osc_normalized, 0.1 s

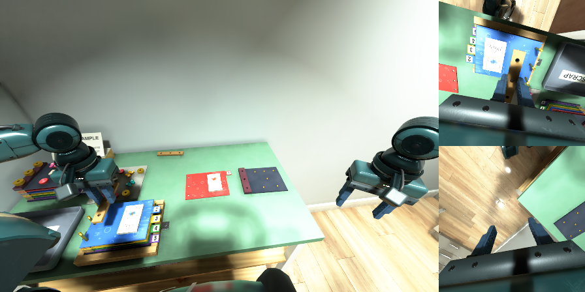R 434 -240 938, 1 0 -100, 16 99 0, 68. L 278 389 930, 0 0 -100, -41 91 0, 21. Base. Camera 112 24 1308, 76 22 -61, 28 -96 0

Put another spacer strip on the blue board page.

[0.000, 0.000, 0.000, 0.000, 0.000, 0.000, -0.23, 0.000, 0.000, 0.000, 0.000, 0.000, 0.000, 0.84, 0.000, 0.000, 0.000]
